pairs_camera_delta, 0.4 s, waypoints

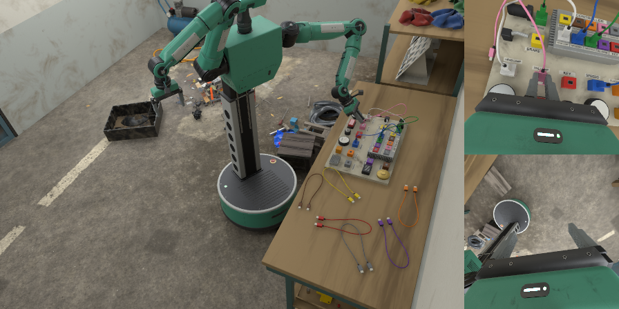R -272 -203 1671, 12 72 68, -85 43 -31, 110. L 726 -196 2125, 66 71 24, -48 64 -60, 15. Base. Camera 1471, -12 -72 -68

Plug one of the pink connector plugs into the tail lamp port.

R: position x=+0 y=+0 z=+0 rotation rx=+0.0 ry=+0.1 rz=-0.1 | L: position x=+3 y=+5 z=+4 rotation rx=+0.0 ry=+0.0 rz=-0.1 grip=-7 | base forward=+0 left=+0 turn_left=+0.0
